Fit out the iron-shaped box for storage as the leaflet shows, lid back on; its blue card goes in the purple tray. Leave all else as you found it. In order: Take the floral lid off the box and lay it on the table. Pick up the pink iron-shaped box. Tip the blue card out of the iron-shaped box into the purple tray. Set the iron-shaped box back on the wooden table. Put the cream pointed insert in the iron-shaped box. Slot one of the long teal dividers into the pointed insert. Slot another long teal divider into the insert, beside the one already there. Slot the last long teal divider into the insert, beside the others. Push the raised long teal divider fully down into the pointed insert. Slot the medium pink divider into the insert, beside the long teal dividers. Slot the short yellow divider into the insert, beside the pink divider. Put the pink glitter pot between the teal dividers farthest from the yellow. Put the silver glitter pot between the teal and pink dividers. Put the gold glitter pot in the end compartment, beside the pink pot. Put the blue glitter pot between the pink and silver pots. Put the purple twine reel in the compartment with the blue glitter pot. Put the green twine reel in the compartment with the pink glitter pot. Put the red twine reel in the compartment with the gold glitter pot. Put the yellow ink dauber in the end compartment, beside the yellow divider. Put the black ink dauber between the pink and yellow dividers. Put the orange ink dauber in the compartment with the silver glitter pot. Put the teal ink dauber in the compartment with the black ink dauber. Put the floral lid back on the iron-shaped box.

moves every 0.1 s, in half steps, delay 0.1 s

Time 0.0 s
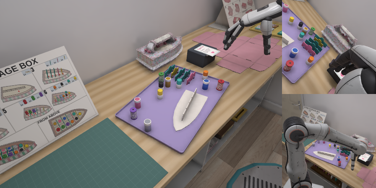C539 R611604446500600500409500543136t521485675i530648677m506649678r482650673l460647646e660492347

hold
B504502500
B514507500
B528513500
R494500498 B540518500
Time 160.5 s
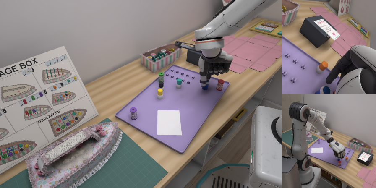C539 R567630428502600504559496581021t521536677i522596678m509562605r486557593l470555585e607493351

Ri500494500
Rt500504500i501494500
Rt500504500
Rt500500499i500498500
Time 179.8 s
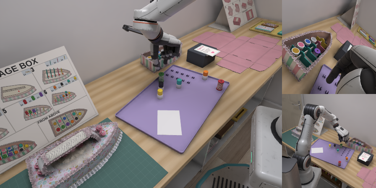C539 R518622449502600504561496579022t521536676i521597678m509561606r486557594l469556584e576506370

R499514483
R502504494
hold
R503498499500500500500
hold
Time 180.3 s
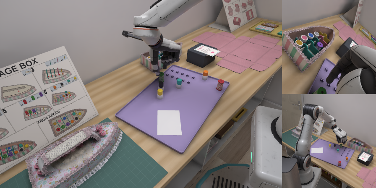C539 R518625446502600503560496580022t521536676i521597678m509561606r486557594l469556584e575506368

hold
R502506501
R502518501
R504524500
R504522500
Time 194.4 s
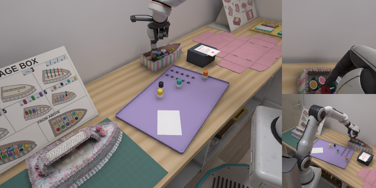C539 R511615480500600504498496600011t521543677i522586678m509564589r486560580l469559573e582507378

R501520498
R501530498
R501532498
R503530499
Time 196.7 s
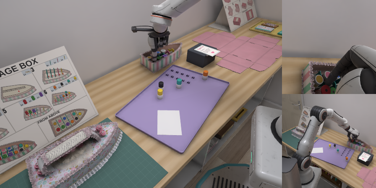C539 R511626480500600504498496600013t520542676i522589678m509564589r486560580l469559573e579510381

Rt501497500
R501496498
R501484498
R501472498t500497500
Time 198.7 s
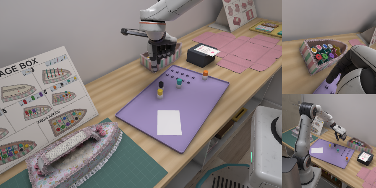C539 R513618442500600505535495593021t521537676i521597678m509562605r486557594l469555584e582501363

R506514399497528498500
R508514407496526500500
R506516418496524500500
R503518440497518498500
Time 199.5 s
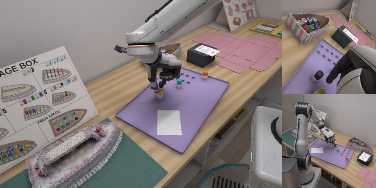C539 R514624414503600504559495580021t521536676i521597678m509562605r486557594l469555584e577502356

R503498499
hold
hold
R502500501
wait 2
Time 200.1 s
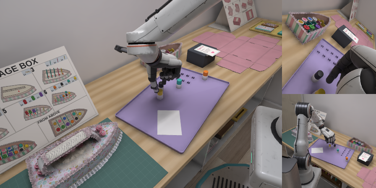C539 R514624414503600503559496580021t521536676i521597678m509562605r486557594l469555584e577502356

hold
R503510499
R503520499
R503524499
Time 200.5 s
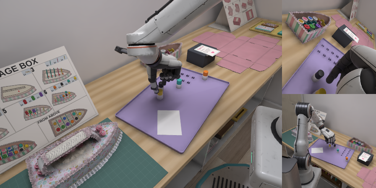C539 R514626414503600503559496580021t521536676i521597678m509562605r486557594l469555584e577502356

R503520499
R503512499
R503502499501500503500
hold
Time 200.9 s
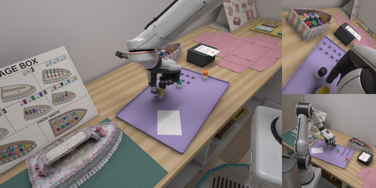C539 R514630414503600503559496581021t521536676i521597678m509562605r486557594l469555584e575503357

hold
Rt501502500i500497500
Rt500507500i500492500
Rt500511500i500488500
Rt500503500i500495500
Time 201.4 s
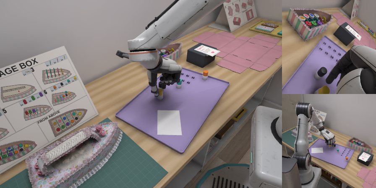C539 R514630414502600503559496580018t521539676i522595678m509562605r486557594l469555584e575503357

Rt500503500i500495499m500500499r500500499l501501499
Ri500497500m500501500r499500500l501500500
Rt500503500m499500500
Rt500504500m500500501r500500501l500500501
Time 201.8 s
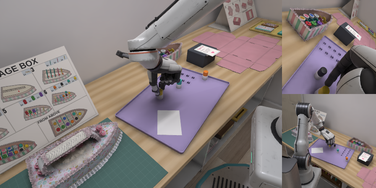C539 R514630414502600503559496580008t521544676i522586678m509562605r486557593l470556584e575503357

Rt500502499i500497499m500500499r501500500
Rt501506498i501494497m500500496r500501497l500501497
R502496501t501508498i502491497m500499495r500500496l501501496
R502480501t501509498m500500495r500500496
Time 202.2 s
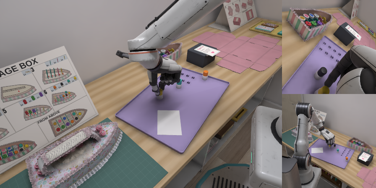C539 R514630414502600503559496580007t521545676i522584677m509562603r486558592l470556583e575503357

R503460499m500500495r500500496l501501496
R503436502t501509498i501492498m500500496r500500496
R506420509m500500496r500500496l501501497
R514426538m500500496r500501496l500501497
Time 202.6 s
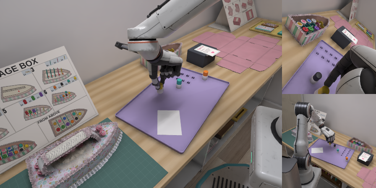C539 R514620414501600503559496580006t521546676i523585678m509562598r486557587l470557578e579501355

R523444572498498499500
R530464593499496497500m500500496r500501496l500501497
R533480600m500500496r499501496l500501497
R533492600502498501500
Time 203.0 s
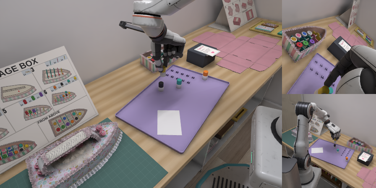C539 R519609430502600502558497582006t522546676i523585678m509563593r486558583l470558575e585499357

R532496604502496501500m500501497r499502498l500501498
R533498603503496499500
R533498600504496500500
R533496600504496501500
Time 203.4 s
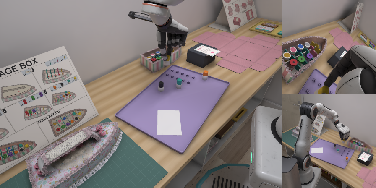C539 R526608452502600502556497583006t522546676i523585678m509564589r485560580l469560572e586500365

R535496601503496499500
R533498600503496499500
R533498603504496500500
R533498600504496500500
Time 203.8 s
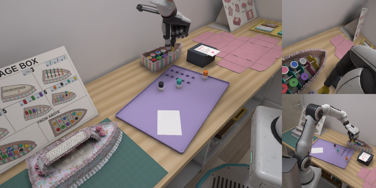C539 R533608474502600501553498585006t522546676i523585678m509564589r485560580l469560572e585503374

R532496602
R532500602504496500500
R532504597
R531512589503496502500
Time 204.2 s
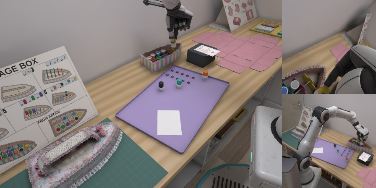C539 R539608497502600502550497586006t522546676i523585678m509564589r485560580l469560572e584509385

R525520576
R516528549
R508530524
R503518507
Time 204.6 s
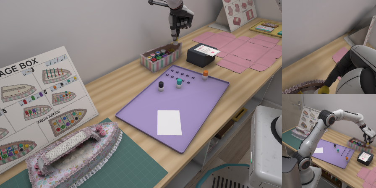C539 R544613511502600502549498587006t522546676i523585678m509564589r485560580l469560572e584516395

R500504500503500499500
hold
hold
hold
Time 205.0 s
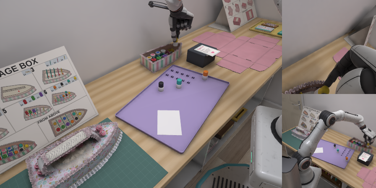C539 R544615512502600503549496587006t522546676i523585678m509564589r485560580l469560572e583517396

hold
R500498496
hold
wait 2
R503500495500490500500
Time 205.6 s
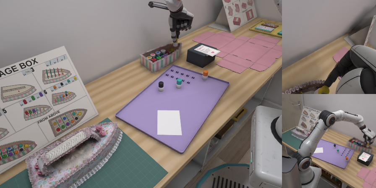C539 R544615512502600503549496587006t522546676i523585678m509564589r485560580l469560572e583517396

R506506494500484500500
R506518494502490501500
R502530497502496501500
R501538498
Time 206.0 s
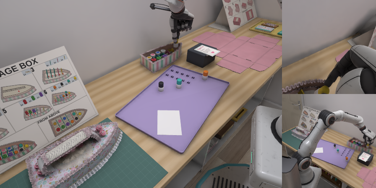C539 R544617511502600504542496590006t522546676i523585678m509564589r485560580l469560572e585516395

R501536498
R502532497
R502524497
R501512498
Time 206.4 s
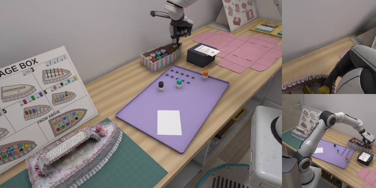C539 R544626511502600504542496591006t522546676i523585678m509564589r485560580l469560572e584518397

hold
hold
hold
hold
Rt501507498i500494498r500501499
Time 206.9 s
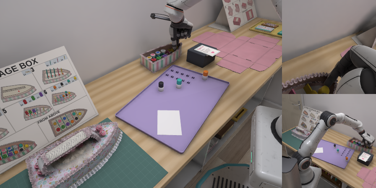C539 R544627511501600504542496591006t522546676i523585678m509564589r485560580l469560572e583519397

Rt500502499i500498499
Rt500499500i500501500r500499500
Rt500499500i500501500r500499500
Rt500498500i500502500
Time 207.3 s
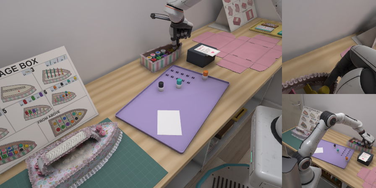C539 R544627511501600504542496591008t521545676i522586678m509564589r486560580l469560572e583519397

Rt500498500i500502500
Rt500497500i500502500
Rt500499500i499503500m500498504r500499502l501498503
R501494498m500500506r500498509l500498505
